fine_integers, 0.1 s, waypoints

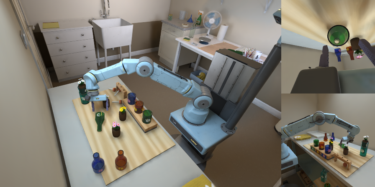R 653 -297 83, 20 50 -84, -93 37 0, 72. Base. Camera 790 405 762, -44 -65 -62, -85 52 6
65316,-29719,8343,-14792,21884,4289,7200,0,0,0

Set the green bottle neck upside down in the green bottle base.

66158,-27564,4500,-14867,21864,4311,7200,-2,-55,0
